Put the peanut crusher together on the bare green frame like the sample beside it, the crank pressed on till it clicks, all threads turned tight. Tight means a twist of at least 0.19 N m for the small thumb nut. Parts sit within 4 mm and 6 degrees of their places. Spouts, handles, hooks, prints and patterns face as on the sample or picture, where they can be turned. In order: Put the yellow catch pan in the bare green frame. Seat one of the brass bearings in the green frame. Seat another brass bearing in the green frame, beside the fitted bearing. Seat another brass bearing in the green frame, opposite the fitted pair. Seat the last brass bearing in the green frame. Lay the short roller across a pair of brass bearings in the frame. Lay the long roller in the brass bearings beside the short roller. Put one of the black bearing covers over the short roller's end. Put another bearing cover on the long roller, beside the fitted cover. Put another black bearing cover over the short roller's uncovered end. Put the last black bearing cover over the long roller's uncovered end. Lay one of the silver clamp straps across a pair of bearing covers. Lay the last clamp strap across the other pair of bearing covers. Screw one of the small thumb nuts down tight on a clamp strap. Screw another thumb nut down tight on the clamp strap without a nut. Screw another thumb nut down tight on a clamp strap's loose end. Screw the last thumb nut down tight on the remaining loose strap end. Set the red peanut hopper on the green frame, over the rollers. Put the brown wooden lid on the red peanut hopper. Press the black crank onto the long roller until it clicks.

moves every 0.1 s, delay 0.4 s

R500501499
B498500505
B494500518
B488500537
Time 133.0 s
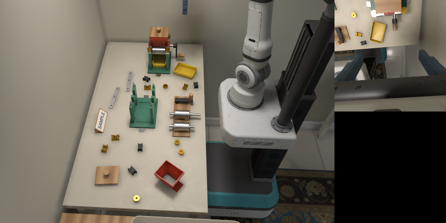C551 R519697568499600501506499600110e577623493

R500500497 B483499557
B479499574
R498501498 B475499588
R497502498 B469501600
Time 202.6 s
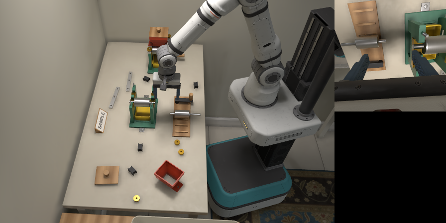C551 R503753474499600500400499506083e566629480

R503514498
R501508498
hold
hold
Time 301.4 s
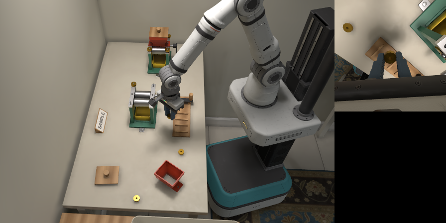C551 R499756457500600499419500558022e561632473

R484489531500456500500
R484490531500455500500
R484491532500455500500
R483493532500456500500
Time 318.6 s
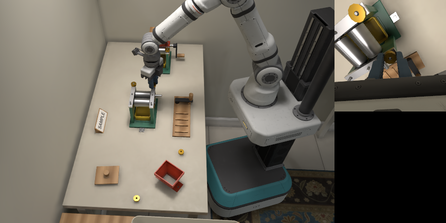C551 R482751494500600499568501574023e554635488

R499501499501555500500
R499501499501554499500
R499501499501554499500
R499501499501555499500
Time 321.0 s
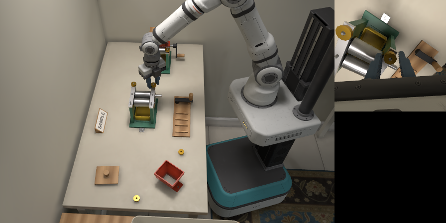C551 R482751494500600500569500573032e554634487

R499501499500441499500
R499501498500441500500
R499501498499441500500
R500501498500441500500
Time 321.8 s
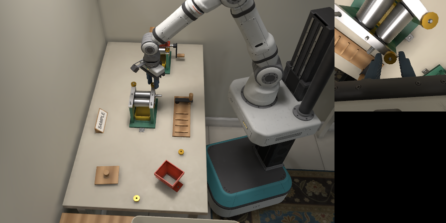C551 R482751494500600500416500555032e554634487

R500501498499441500500
R499502498499445500468
R499502499500466500500
R499502499501487500500
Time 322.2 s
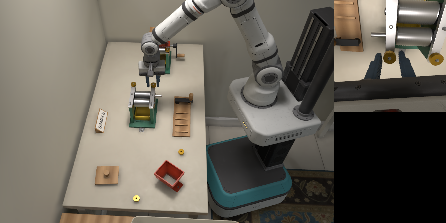C551 R482751494500600500404500471032e554634487

hold
hold
hold
hold
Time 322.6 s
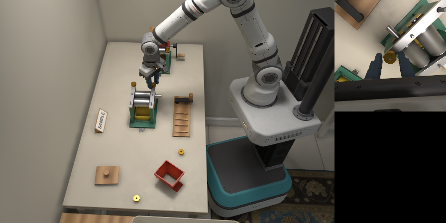C551 R482751494500600500432500427024e554635487

hold
R499501498500521500500
R499501498500543500500
R499501498500551500500
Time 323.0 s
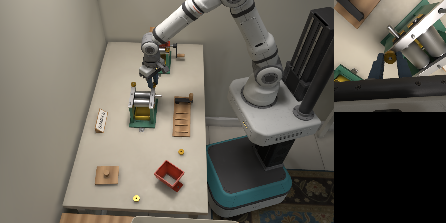C551 R482751494500600500432500427023e554635487

R499501498500551500500
R499501498501551500500
R499501498501551499500
R499501498500551500500
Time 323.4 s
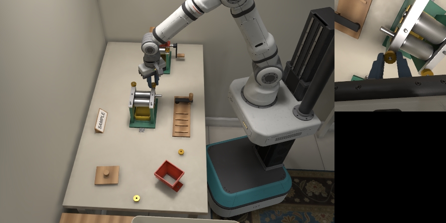C551 R482751494500600500405500467023e554634487

R499501498500551500500
R499501498500551500500
R499501498501551500500
R499501499501552500500
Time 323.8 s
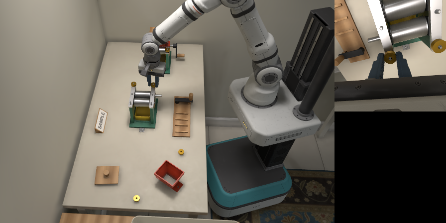C551 R482751494500600500409500541022e554634487

R499501499500552500500
R499501499500551500500
R499501499501549500500
R499501499501542500500
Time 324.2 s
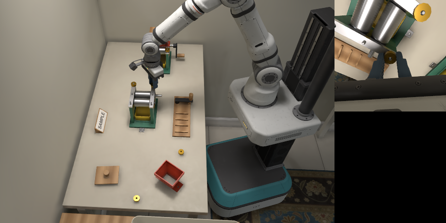C551 R482751494500600500462500592022e554634487

R499501499501534500500
R499501499501530500500
R499501499501529500500
R499501499501529500500
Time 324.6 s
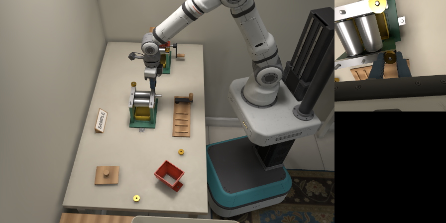C551 R482751494500600500536500593022e554634487

R499501499501529500500
R499501499501529500500
R499501499501529500500
R499501499501529500500
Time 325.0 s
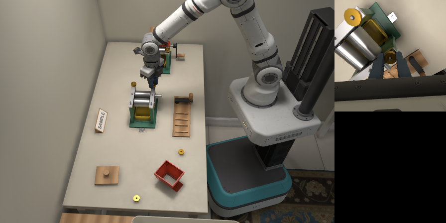C551 R482751494500600500568500573022e554634487

R499501499501529500500
R499501499501530500500
R499501499500529500500
R499501499500522500500
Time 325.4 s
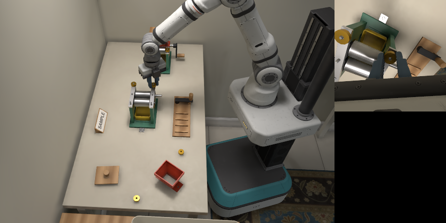C551 R482751494500600500592500538022e554634487

R499501499500514500500
R499501499501511499500
R499501499501510499500
R499501499500510500500
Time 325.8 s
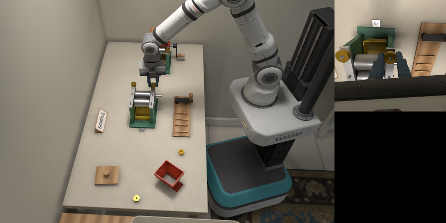C551 R482751494500600500600500501022e554634487

R499501499500511500500
R499501499500511500500
R499501499500511500500
R499501499500497500500
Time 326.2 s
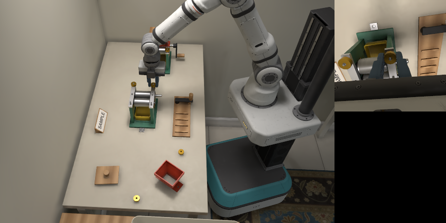C551 R482751494500600500599500487022e554635487

hold
hold
hold
hold
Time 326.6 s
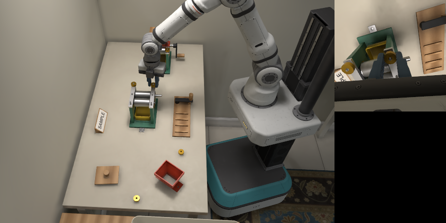C551 R482751494500600500598500478022e554635487

R499501499500510500500
R499501499501519500500
R499501499501516500500
hold
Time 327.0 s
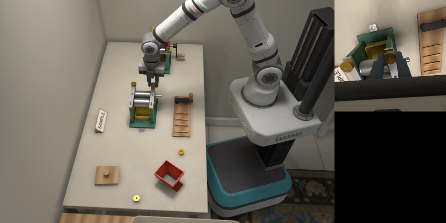C551 R482751494500600500598500481022e554635487

R499501498500503500500
hold
R499501498500502500512
hold
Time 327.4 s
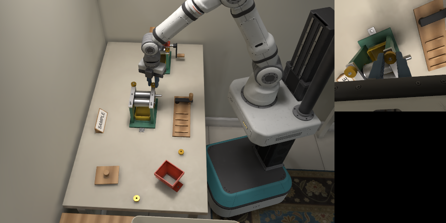C551 R482751494500600500593500464022e554634487

hold
R500502499
R500501499
R500496499
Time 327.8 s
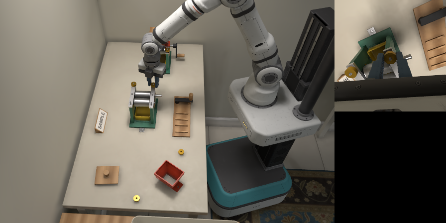C551 R482751494500600500593500463033e554634487

R500489497500499500508
R502486491500494500500
R506488482500487500500
R512494468500479499500
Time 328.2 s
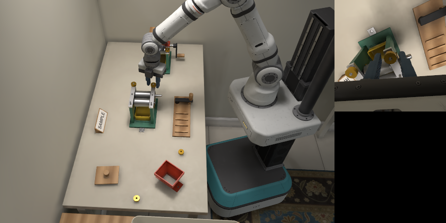C551 R482750494500600500593500462034e555634487

R517499455500473500500
R521506447500468500500
R523510444500465500500
R523514443500465499500
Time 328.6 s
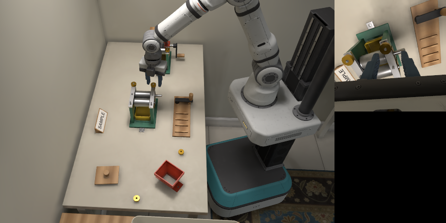C551 R486745484500600500599500485042e560632485

R522517443500465499500
R522520444499464499500
R522523445499464499500
R521527446499465500500
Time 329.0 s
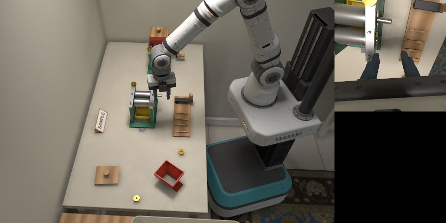C551 R496749461500600501594500535042e564630476

R520530448499465500500
R518534455500467499500
R514535464500471499500
R509531476499478500500
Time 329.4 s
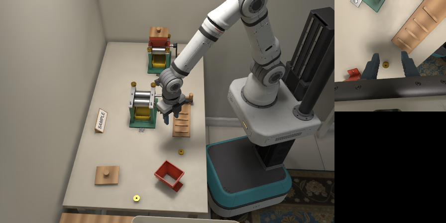C551 R506758438500600500563500578042e562633465

R505525486499484500500
R502517494499490500500
R500511497500495500500
R499506498500498500500
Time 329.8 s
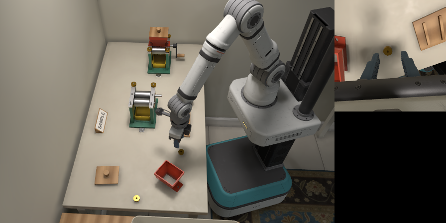C551 R511770426500600500531500595042e557639454

hold
R499502499
hold
hold
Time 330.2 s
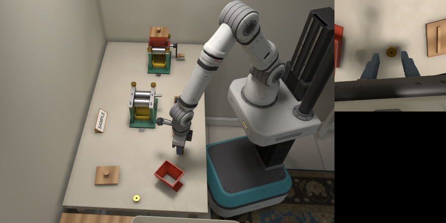C551 R511775424500600500521500598042e555641451

hold
R502507499
R504511500
R503516500501499499500
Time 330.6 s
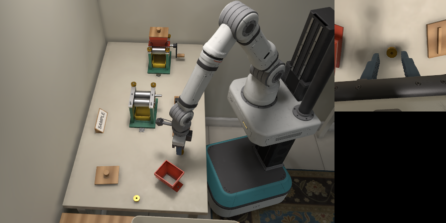C551 R511775424500600500521500598042e554641451

R501518500
R500516499
R500512499
R500507499
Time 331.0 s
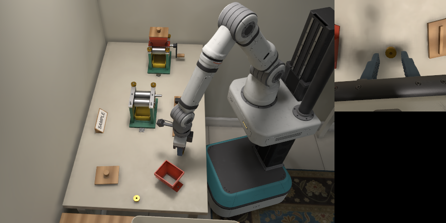C551 R513779425500600500521500598042e553643450

hold
hold
R499502498500500500460
R499502498500500500460
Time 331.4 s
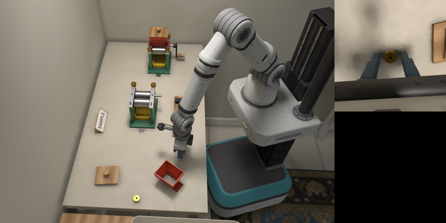C551 R513783425500600500520500598042e550646448

R500502499500500500460
R500501499500500500462
hold
hold
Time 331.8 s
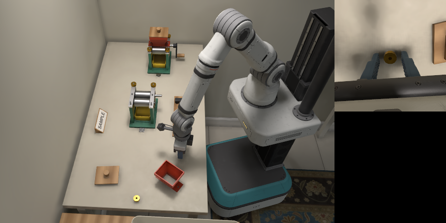C551 R513783425500600500520500598038e550646448

hold
hold
R499496499500497500500
R498490499500492500500
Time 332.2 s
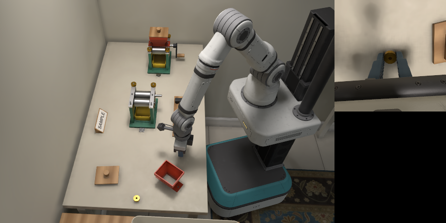C551 R513783425500600500520500598023e550645448

R496481502500481500500
R492474504500470500500
R486470509500463499500
R480470513500459499500
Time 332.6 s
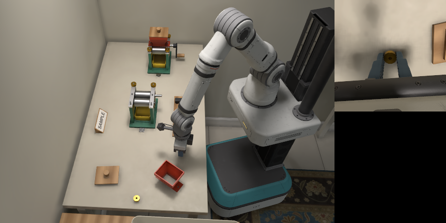C551 R513781425500600500515500599023e551644449

R476472516500457500500
R474474518500456500500
R473477520500456500500
R471480520500456500500
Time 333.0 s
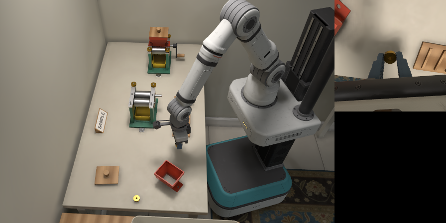C551 R507768429501600500464500593023e556638456

R471482521500456500500
R470483521500456500500
R469485522500456500500
R469486522500456500500
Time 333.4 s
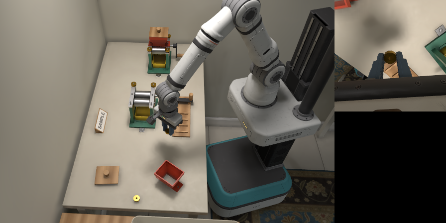C551 R496757438500600500415501553023e556636463

R468488522500456500500
R468489523500456500500
R467490523500456500500
R467492523500456500500
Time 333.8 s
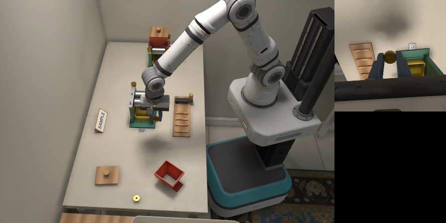C551 R483750448501600500400501491023e553637468

R468495523499457500500
R470498522499459500500
R475501518500467501500
R482505512500476501500
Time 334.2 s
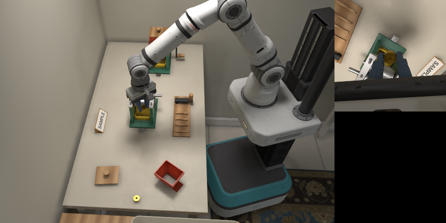C551 R470745458501600500426501432023e547640472

R490507506500484500500
R495506502500491500500
R498504500500496500500
R499503499
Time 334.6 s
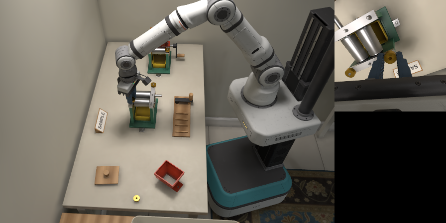C551 R459744467500600500467500406023e541644476

hold
hold
R500502498
hold
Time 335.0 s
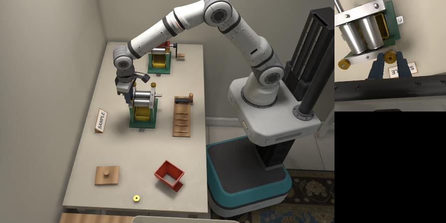C551 R458746468500600500476500403023e539645476

hold
R499504498
R499507498500499500500
R499509498
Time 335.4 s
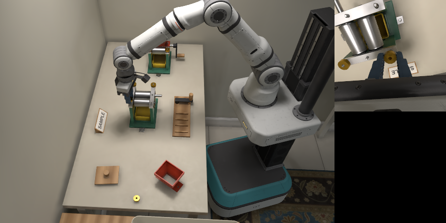C551 R458746468500600500475500403023e539645476

R499508498
R499507499
R500507499
R500507499
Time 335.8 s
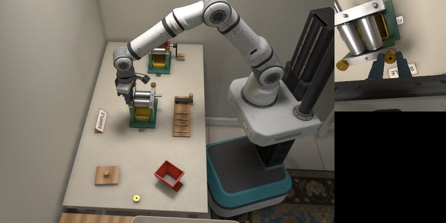C551 R458748467500600500476500403023e539646476

R499506498
R499504498
hold
hold
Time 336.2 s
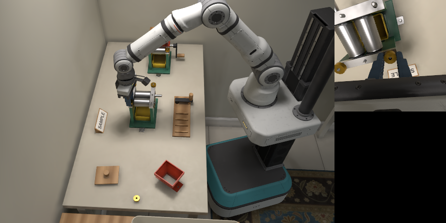C551 R458750467500600500476500403023e538647476

R499504498501524500500
R499504498501548500500
R499504498501558500500
R499504498501558500500
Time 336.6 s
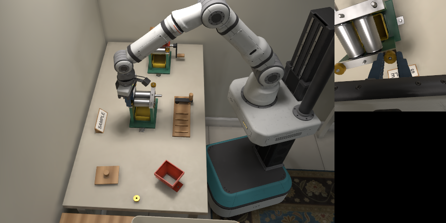C551 R458750467500600500476500403023e537647476

R499504498501558500500
R498504498501559500500
R498504498501559499500
R498504497501558499500
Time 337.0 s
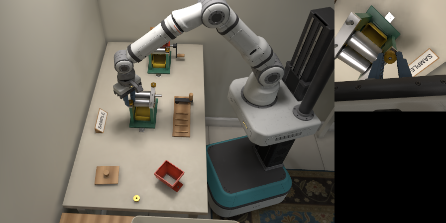C551 R458750468500600500416500446023e538647476

R498504497501558500500
R497504497501559500500
R497503498501559500500
R497503498501559500500
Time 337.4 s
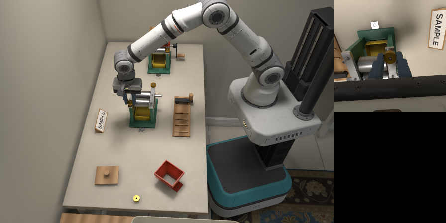C551 R458750468500600500404500528023e538647476

R497503498501558501500
R497503498501558501500
R498503499500559501500
R498503499501559501500
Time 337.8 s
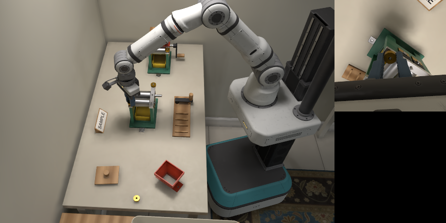C551 R459751467501600500459500591023e538647476

R498503499501558500500
R498503499501558500500
R498503499501559500500
R498503499501559500500
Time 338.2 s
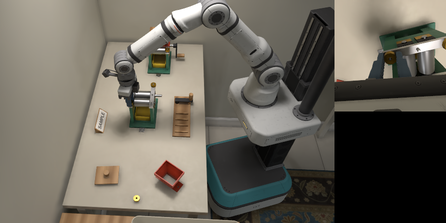C551 R458751467500600500542500591022e538647476

R498503499501558500500
R498503499502558500500
R498503499502558500500
R498503499501558500500
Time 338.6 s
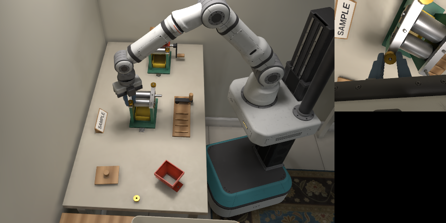C551 R458751467500600499596500528022e538647476

R498503499501559500500
R498503499501555500510
R498503499501535500500
hold
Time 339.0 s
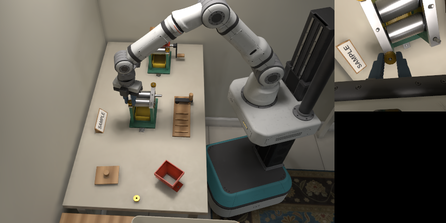C551 R458751467500600500584500447022e538647476

hold
R499501499500496500500
R500501499500476500500
R499502498500454500500
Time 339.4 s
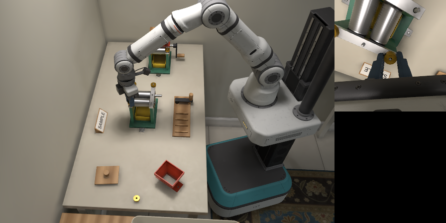C551 R458751467500600500546500411032e537647476

R499502498500443500500
R499501499500441500500
R500501499499441499500
R500502499499441499500
